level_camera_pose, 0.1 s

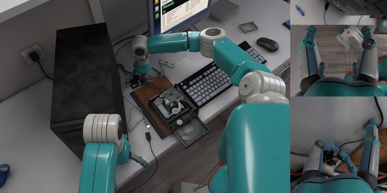R -69 931 697, 0 100 -3, 31 -3 -95, 1, tips 0 -7 110, 83 0 119, 0 7 111, -86 0 117. L -116 661 205, 0 100 0, 16 0 99, 126, tips 0 73 123, 73 0 123, 0 -73 123, -73 0 123. Camera 937, -6 84 53, 100 7 0
R483733424500600497531497405001t500500500i500500500m500500500r500500500 L471665301500600500516500599126t500500500i500500500m500500500r500500500

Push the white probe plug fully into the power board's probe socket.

R483733424500600497524497403000t500504497i498500501m500494495r501500501
